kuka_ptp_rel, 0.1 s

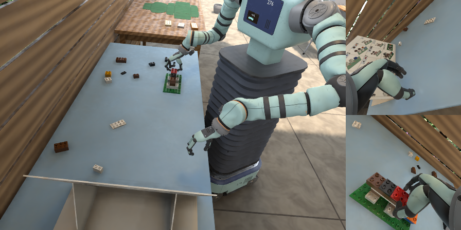R joints -10 26 -17 126 29 -97 91, 330 -252 815, -1 20 -98, 84 -53 -12, 20, tips 13 16 91, 14 60 92, 5 38 53. L joints 44 64 -67 93 51 -43 62, 510 300 831, 0 0 -100, -99 17 0, 41, tips 12 -12 104, 18 -66 105, 3 -66 106. Torso joints 310. Base. Camera 885 720 1448, -39 -66 -65, -89 45 9

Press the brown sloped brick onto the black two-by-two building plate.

R: GRIP(26.1)
R: SET_thumb({thumb_x 0.0, thumb_y -1.5, thumb_z -0.5})
R: SET_index({index_x -0.6, index_y 1.9, index_z 0.0})
R: SET_middle({middle_x 0.0, middle_y -1.0, middle_z 3.3})
